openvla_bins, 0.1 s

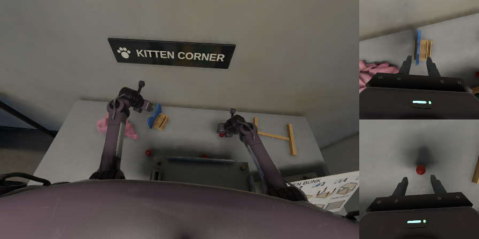R 268 77 882, 3 28 96, 99 8 -6, 61. L -182 -66 827, 17 16 97, 92 34 -21, 40. Base. Camera 879, 0 -52 -85

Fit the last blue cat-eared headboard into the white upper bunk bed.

129 129 133 128 128 128 141 128 128 128 128 128 128 92 128 128 128
